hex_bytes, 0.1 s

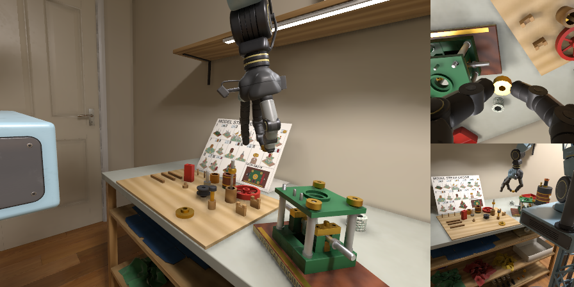R 131 66 520, 21 98 2, -9 0 100, 18, tips 0 -22 176, 30 94 176, 0 20 178, -30 95 176. Camera 1096, 1 15 99, 100 -5 0

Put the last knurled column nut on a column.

7B76F08578497EE91DF9E800800800800800800800800800800800800
